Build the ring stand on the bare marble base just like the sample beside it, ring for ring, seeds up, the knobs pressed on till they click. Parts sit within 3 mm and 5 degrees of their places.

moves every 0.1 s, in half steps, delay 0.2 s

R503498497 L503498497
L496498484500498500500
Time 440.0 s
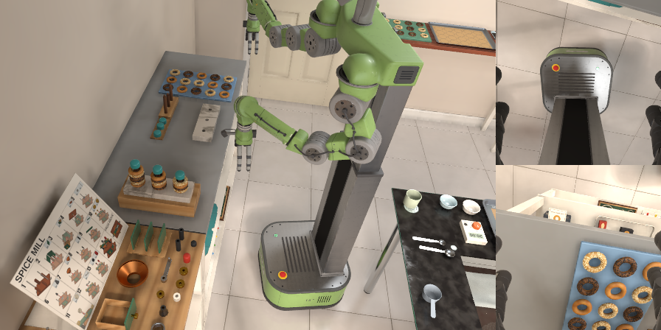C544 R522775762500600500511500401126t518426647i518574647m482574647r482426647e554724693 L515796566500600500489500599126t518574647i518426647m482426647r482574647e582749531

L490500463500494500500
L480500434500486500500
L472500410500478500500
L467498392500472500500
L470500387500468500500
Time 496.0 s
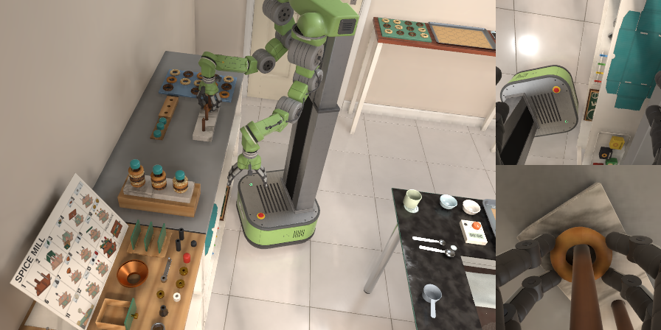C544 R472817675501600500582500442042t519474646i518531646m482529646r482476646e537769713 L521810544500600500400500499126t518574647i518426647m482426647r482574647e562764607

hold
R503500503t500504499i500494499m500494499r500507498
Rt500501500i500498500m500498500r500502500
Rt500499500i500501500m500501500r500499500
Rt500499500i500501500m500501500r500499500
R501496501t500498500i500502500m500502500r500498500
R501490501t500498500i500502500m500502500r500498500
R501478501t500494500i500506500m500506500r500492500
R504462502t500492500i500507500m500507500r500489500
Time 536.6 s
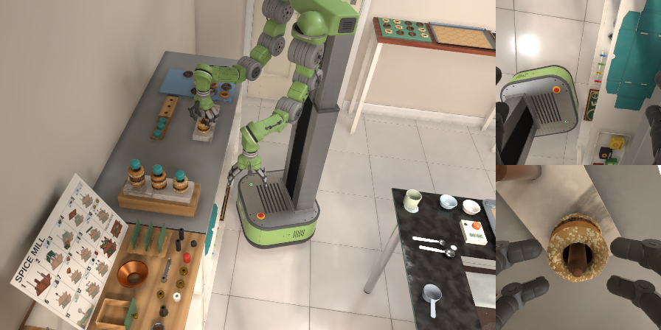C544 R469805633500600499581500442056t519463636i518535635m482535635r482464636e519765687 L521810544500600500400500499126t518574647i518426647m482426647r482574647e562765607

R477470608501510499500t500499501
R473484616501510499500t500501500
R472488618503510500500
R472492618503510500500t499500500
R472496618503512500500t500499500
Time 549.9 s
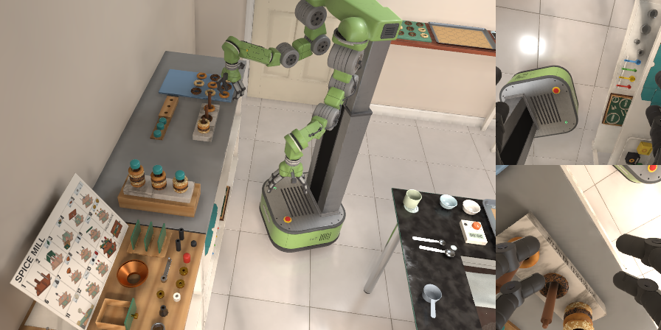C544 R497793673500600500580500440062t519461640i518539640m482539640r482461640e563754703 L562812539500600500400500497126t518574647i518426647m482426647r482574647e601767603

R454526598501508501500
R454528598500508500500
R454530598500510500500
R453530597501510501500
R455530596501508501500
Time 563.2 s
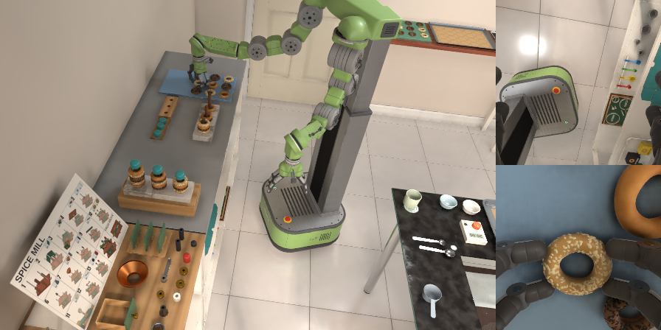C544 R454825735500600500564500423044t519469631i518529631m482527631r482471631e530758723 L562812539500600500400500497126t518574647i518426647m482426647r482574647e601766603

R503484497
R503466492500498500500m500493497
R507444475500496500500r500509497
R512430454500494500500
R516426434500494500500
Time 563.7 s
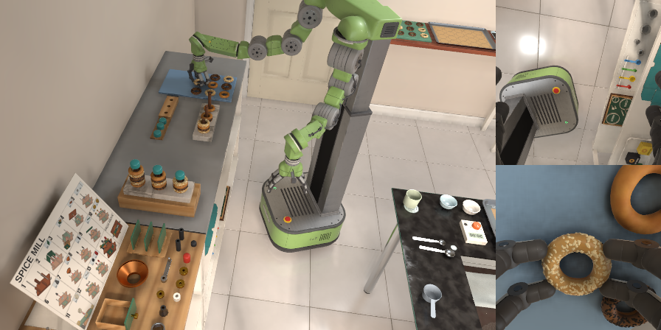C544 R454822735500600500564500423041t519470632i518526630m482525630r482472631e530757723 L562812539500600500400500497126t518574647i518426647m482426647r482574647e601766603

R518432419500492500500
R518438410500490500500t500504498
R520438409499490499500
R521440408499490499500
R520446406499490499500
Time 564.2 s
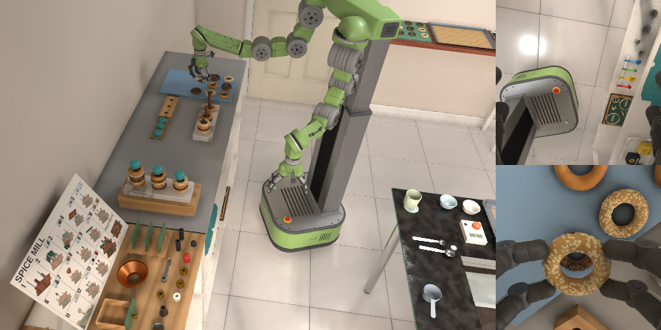C544 R457805718499600501569501427041t519470631i518526630m482525630r482472631e534754716 L562812539500600500400500497126t518574647i518426647m482426647r482574647e601766603

R521460402499490499500
R523472398499490499500
R523486395500488500500
R522492393500490500500
R523498395499490499500
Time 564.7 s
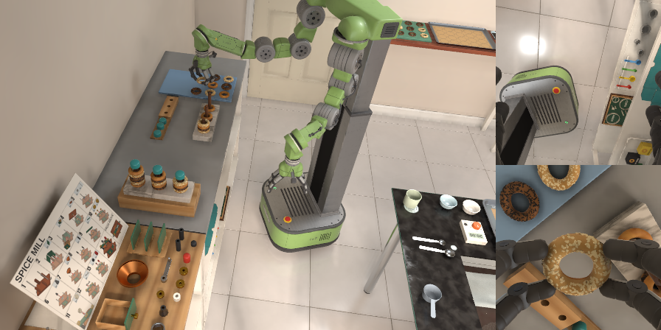C544 R463794693500600500575500434040t519470631i518526630m482525630r482472631e536750706 L562812539500600500400500497126t518574647i518426647m482426647r482574647e601766603

R523500395499492499500
R523504398499492499500
R521508405499494501500
R518514424499496501500
R512516451
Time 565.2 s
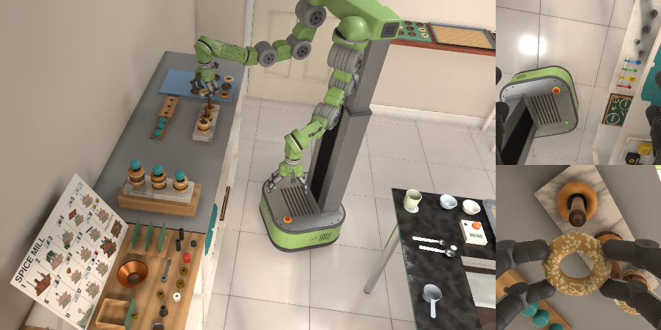C544 R468793666500600501580500440040t519470631i518526630m482525630r482472631e537750694 L562812539500600500400500497126t518574647i518426647m482426647r482574647e601766603

R507510478497498500500
R503504494
hold
hold
Rt499504498m500494499
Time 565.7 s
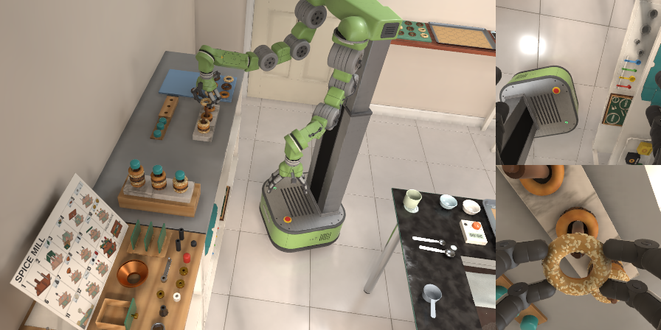C544 R471796653500600500582500442040t519470631i518526630m482525630r482472631e537751689 L562812539500600500400500497126t518574647i518426647m482426647r482574647e601766603

hold
R503498503
R501498504
hold
Ri500494498m500495498r500507497
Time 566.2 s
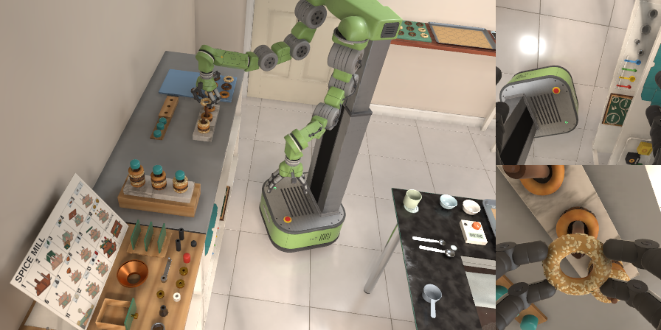C544 R471796654500600500582500442041t518470631i518526630m482526631r482473630e537751689 L562812539500600500400500497126t518574647i518426647m482426647r482574647e601766603

R503498503t500503499i500495498m500496498r500506498
hold
R504510502
R503530500
R504554502
R503570500
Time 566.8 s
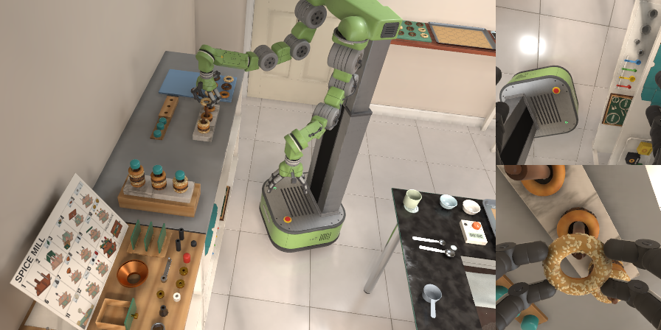C544 R471797654500600500582500442041t518470631i518527631m482526631r482473630e537752689 L562812539500600500400500497126t518574647i518426647m482426647r482574647e601766603

R501570501
R501552501
R503530503i500493498m500494498r500507498
R503512503t500504499m500493498
R503502503
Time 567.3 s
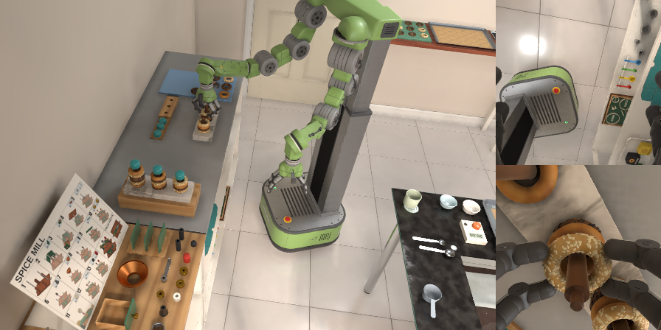C544 R471812653500600500582500442041t518470631i518527631m482526631r482473630e538759690 L562812539500600500400500497126t518574647i518426647m482426647r482574647e601766603

hold
Ri500492497m500494498
Rt500502499i500496499m500497499r500504499
R501500501t500500499i500500501m500499500r500501500
R501502501t500499500i500501500m500501500r500499500
Rt500498500i500502500m500502500r500498500
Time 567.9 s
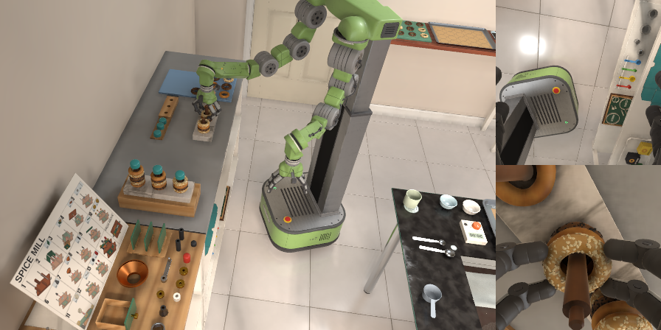C544 R471814654500600500582500442041t518470631i518527631m482526631r482473631e539760690 L562812539500600500400500497126t518574647i518426647m482426647r482574647e601766603

R503496503t500498500i500502499
R503492503t500497501i500503500m500503500r500497500
R501478504t500494506i500509507m500510507r500492507
R501460501500502500500t500494508i500509509m500511509r500491509
R500432503500506500500t500497506m500508507
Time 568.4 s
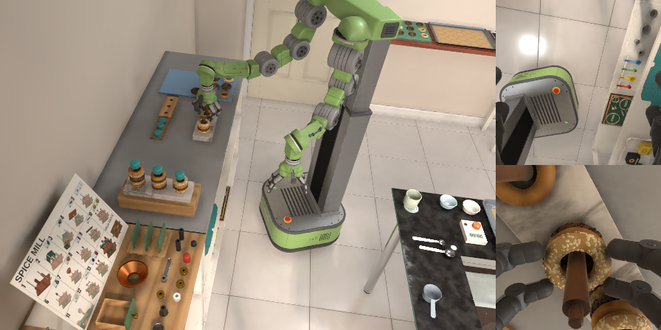C544 R471813654500600500582500442049t518466631i518531631m482529631r482469631e539760690 L562812539500600500400500497126t518574647i518426647m482426647r482574647e601766603

R500408508500510500500t500500503i500502503
R493410534500512500500t500499502m500500501
R483438570501514499500t500500501
R474472599501516499500
R468488610500518500500
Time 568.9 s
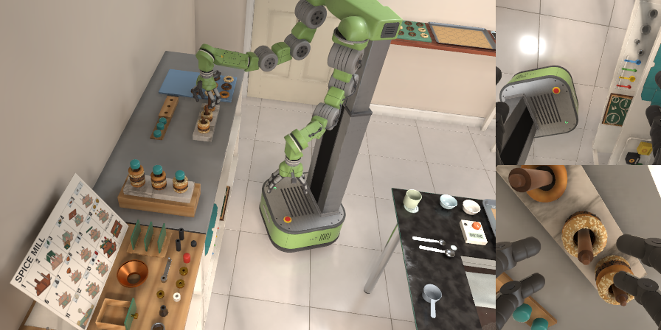C544 R470795658500600500577500437062t518462640i518539640m482539640r482461640e537753690 L562812539500600500400500497126t518574647i518426647m482426647r482574647e601766603

R468498613500518500500t500499500
R469500612500518500500
R471508611501518499500
R471520608501518499500
R473542601501518501500
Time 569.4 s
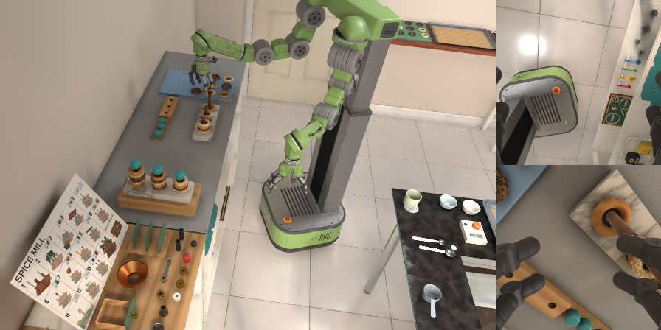C544 R461793685500600499566500425062t518461640i518539640m482539640r482461640e534751702 L562812539500600500400500497126t518574647i518426647m482426647r482574647e601766603

R475562588501516501500
R479578578501514501500
R481582571501512501500
R485574560501510501500
R489556545500508503500
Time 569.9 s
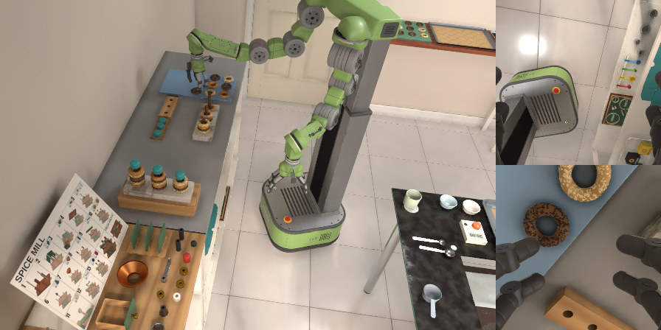C544 R454807708501600500555499417062t518461640i518539640m482539640r482461640e530756711 L562812539500600500400500497126t518574647i518426647m482426647r482574647e601766603

R493534528
hold
hold
hold
R503498500
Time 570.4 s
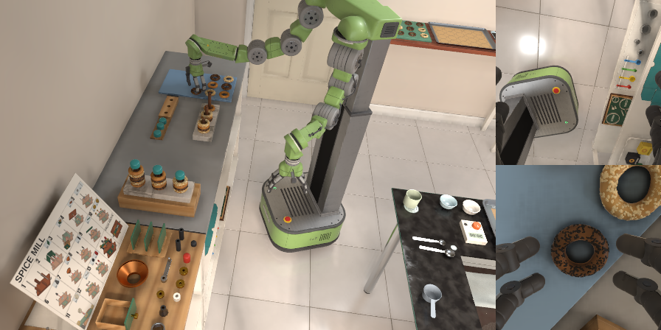C544 R452818717500600500551500414062t518461640i518539640m482539640r482461640e529759716 L562812539500600500400500497126t518574647i518426647m482426647r482574647e601766603

hold
R503502500t500502497i500497496m500497496r500503496
R503514500t500505493i500495493m500495493r500505493
R501528499i500495493m500495493r500505493
R500530500t500503496i500496495m500496494r500505495
R503524500i500495497m500496497r500505497
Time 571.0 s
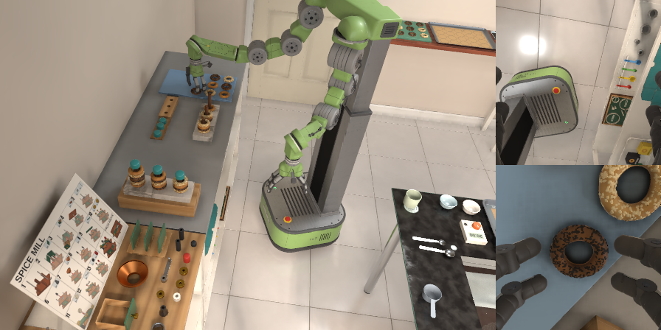C544 R452819717500600500551500414056t518464637i518536636m482536636r482464636e529760716 L562812539500600500400500497126t518574647i518426647m482426647r482574647e601766603

R501514501t500501498m500496498r500505498
R503510500t500502497i500496499m500496499
R501504501t500503498i500495500m500498500r500502500
Rt500504499i500499500m500501500r500500501
Rt500504500i500501500m500501500
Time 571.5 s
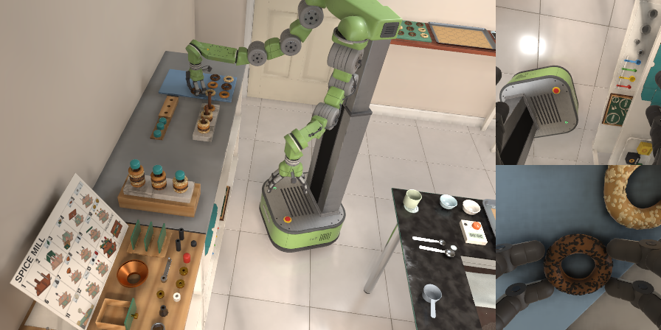C544 R451825717500600500551500414046t518467631i518529631m482530631r482471630e529761716 L562812539500600500400500497126t518574647i518426647m482426647r482574647e601766603

R503502500t500500501i500497499m500497499r500503499
Rt500501500i500492497m500492498r500507497
R503498500t500504499i500489496m500489497r500510496
R503484500i500490497
R504466496500498500500i500492498m500492498
R506442483500494500500m500493498
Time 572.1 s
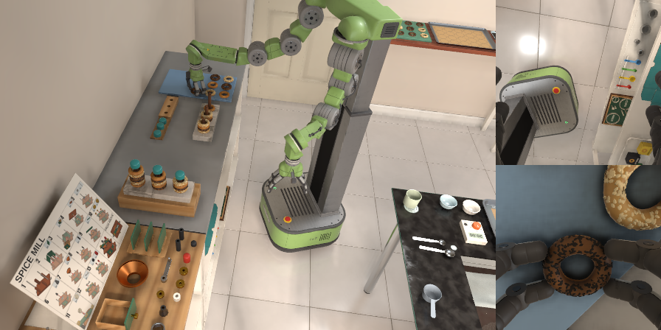C544 R452825717500600500551500414042t518469631i518527630m482528630r482471630e529761716 L562812539500600500400500497126t518574647i518426647m482426647r482574647e601766603

R511424468500490500500
R515414454500488500500
R520416441501486499500
R522420432501482499500
R523426425499482499500
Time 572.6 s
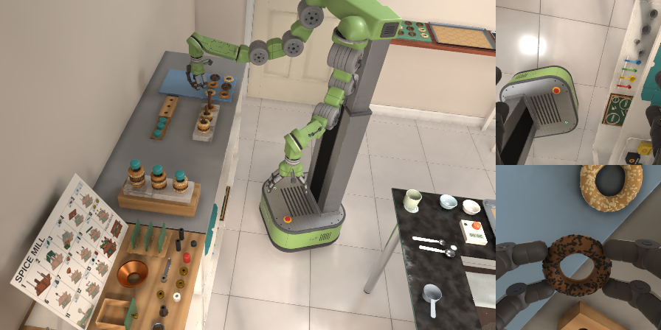C544 R453811711499600500556500417041t518470631i518527630m482528630r482471630e531758713 L562812539500600500400500497126t518574647i518426647m482426647r482574647e601766603

R526440416499480499500
R528456409499480499500
R530478402500480497500
R532490398499482499500
R532498398500482500500
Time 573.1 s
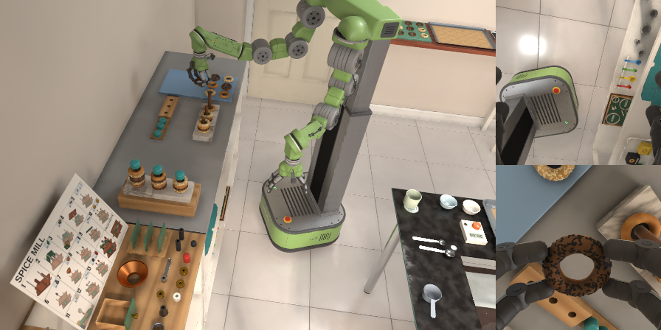C544 R459794691499600500569501428041t518470631i518527630m482528630r482471630e533752705 L562812539500600500400500497126t518574647i518426647m482426647r482574647e601766603

R533500400500484500500
R533504402499486499500
R528508409499488499500
R522512429499492501500
R516516455499494501500
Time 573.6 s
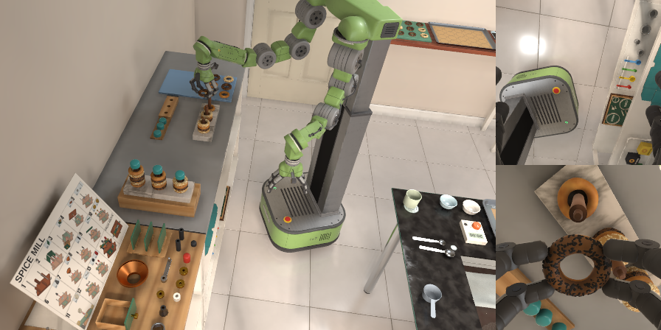C544 R467794665500600501579500439041t518470631i518527630m482528630r482471630e536752694 L562812539500600500400500497126t518574647i518426647m482426647r482574647e601766603

R509512481
hold
hold
hold
R501498501
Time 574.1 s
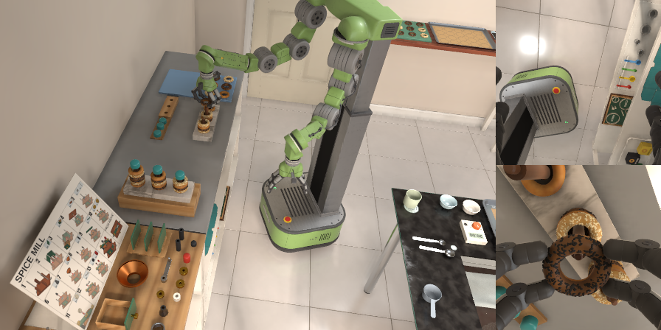C544 R471797654500600500582500443041t518470631i518527630m482528630r482471630e537753689 L562812539500600500400500497126t518574647i518426647m482426647r482574647e601766603

R501500501
R503516500
R504534502
R504550502
R503556503
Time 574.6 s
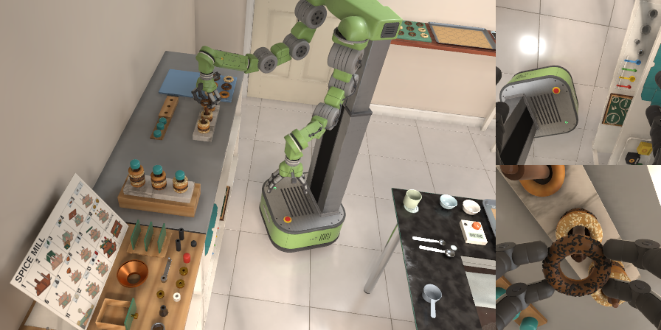C544 R471799654500600500582500442041t518470631i518527630m482528630r482471630e537754689 L562812539500600500400500497126t518574647i518426647m482426647r482574647e601766603

R503550503t500505498
R501534501
R501516501
hold
hold
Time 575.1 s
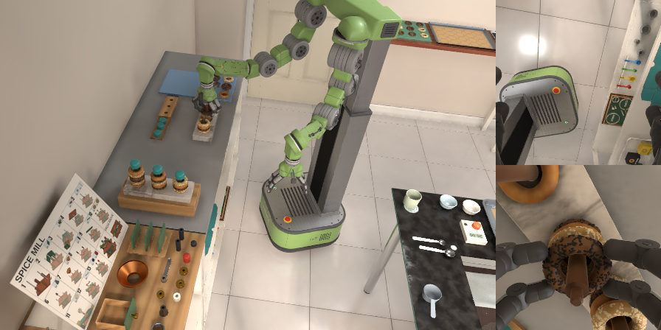C544 R471810654500600500582500442041t518470631i518527630m482528630r482471630e538760690 L562812539500600500400500497126t518574647i518426647m482426647r482574647e601766603

hold
R503500503t500502499i500496499m500496499r500505499
R503502503t500500501i500499500m500499500r500501500
Rt500499500i500501500m500501500r500499500
R501498501t500498500i500502500m500502500r500499500
R501494501i500502500m500502500r500498500
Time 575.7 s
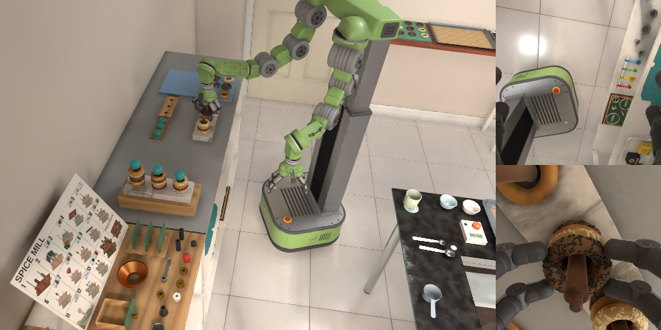C544 R471811654500600500582500442043t518469631i518528631m482528631r482470631e539761690 L562812539500600500400500497126t518574647i518426647m482426647r482574647e601766603

R501488501t500497501i500503500m500503500r500497501
R501470501500502500500t500494506i500510508m500508508r500492509
R501450504t500495508i500509509m500508509
R502426514500504500500
R503416530500506500500
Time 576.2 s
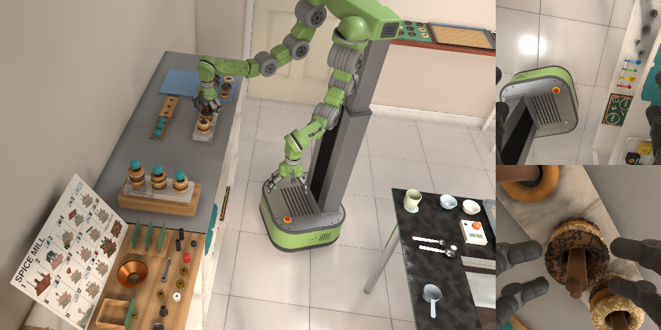C544 R471807654500600500581500442056t518463635i518535635m482536635r482464636e538760689 L562812539500600500400500497126t518574647i518426647m482426647r482574647e601766603

R504436561500508500500t500499501
R504468594501508499500t501500500
R506492614500508497500e519492553 Le499502499
R505498618500510497500t500499500
R503502616501510499500
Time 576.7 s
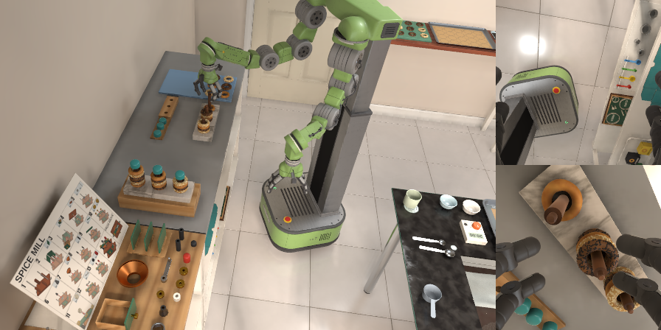C544 R471793667499600500578500437061t518462639i518539640m482539639r482461640e539754694 L562812539500600500400500497126t518574647i518426647m482426647r482574647e601766603

R503504613500510500500
R505512612500510500500
R505522609503510500500
R505538604503510500500
R504552599501510499500
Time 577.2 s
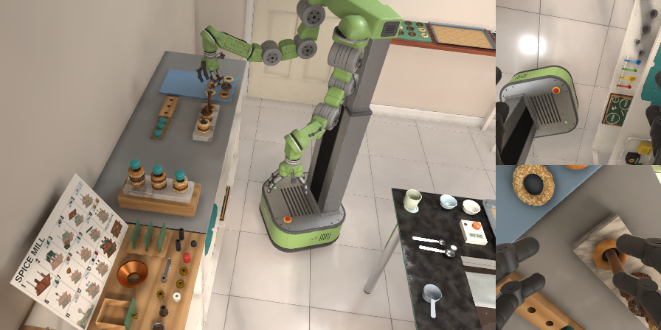C544 R472795696500600499572499431062t518461640i518539640m482539639r482461640e544755707 L562812539500600500400500497126t518574647i518426647m482426647r482574647e601767603

R504562594500510500500
R503562592501508501500
R506562589501508501500
R506558584
R504548567501504501500
